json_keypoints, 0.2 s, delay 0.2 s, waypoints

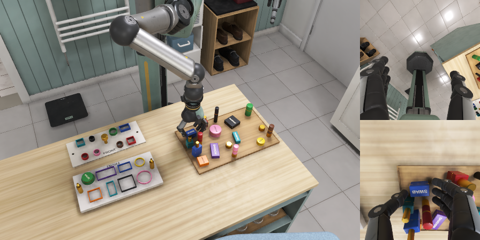R 222 -548 48, -1 0 -100, 74 68 -1, 51, tips 0 -35 145, 23 33 146, 0 34 147, -23 34 147. L 484 29 315, 0 0 -100, 0 -100 0, 126, tips 0 76 145, 23 -74 147, 0 -74 147, -23 -74 147. Base. Camera 378 -1433 1122, -15 65 -75, 97 23 0
{"right": {"points": [223.3, -548.1, 168.0, 195.9, -572.3, 48.3, 248.4, -524.0, 47.8], "thumb": [0.0, -35.2, 144.9], "index": [23.0, 33.3, 146.2], "middle": [0.0, 33.7, 146.7], "ring": [-23.0, 33.8, 146.5]}, "left": {"points": [484.4, 28.9, 435.3, 484.2, -44.0, 315.2, 484.2, 102.1, 315.5], "thumb": [0.0, 75.7, 144.9], "index": [23.0, -74.1, 146.5], "middle": [0.0, -74.1, 146.5], "ring": [-23.0, -74.1, 146.5]}, "base": [0.0, 0.0, 0.000]}

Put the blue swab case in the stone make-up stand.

{"right": {"points": [224.0, -549.1, 157.4, 196.9, -573.3, 37.6, 249.3, -525.1, 37.1], "index": [23.0, 33.1, 146.0], "middle": [0.0, 33.6, 146.8], "ring": [-23.0, 33.5, 146.5]}, "left": {"points": [484.7, 28.7, 434.9, 484.5, -44.2, 314.9, 484.5, 101.9, 315.0]}, "base": [0.1, -0.2, 0.001]}
